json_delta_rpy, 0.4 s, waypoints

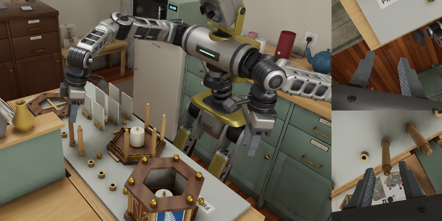R 619 -122 143, 16 -6 -99, 34 94 0, 38. L 366 397 231, 0 -1 -100, -65 -76 0, 38. Base. Camera 1009 726 735, -60 -61 -52, -75 66 8

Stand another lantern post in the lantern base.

{"right": {"position": {"x": 8.9, "y": -4.2, "z": -47.0}, "rotation": {"roll": 0.0, "pitch": -0.1, "yaw": 0.0}}, "left": {"position": {"x": 0.4, "y": -0.1, "z": -0.1}}, "base": {"forward": -0.1, "left": 0.0, "turn_left": 0.0}}
